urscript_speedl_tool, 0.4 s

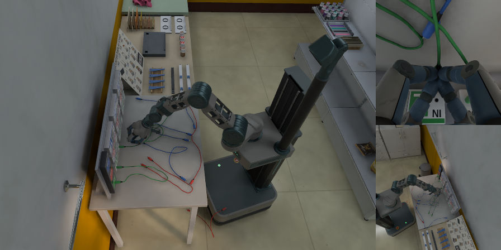R -265 1330 913, -58 82 -6, -50 -41 -76, 3, tips 0 -14 156, 13 0 156, 0 8 153, -9 0 154. Base. Camera 2189, 3 79 61, 100 -4 0

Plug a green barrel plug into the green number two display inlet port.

speedl(in_tool([-0.003, 0.002, 0.003, -0.01, -0.01, 0.02]), a=5)
rq_move(255)
set_thumb([0.000, -0.031, 0.027])
set_index([0.041, 0.000, 0.046])
set_middle([0.000, 0.039, 0.042])
set_ring([-0.039, 0.000, 0.045])
set_base([0.000, 0.000, 0.000])
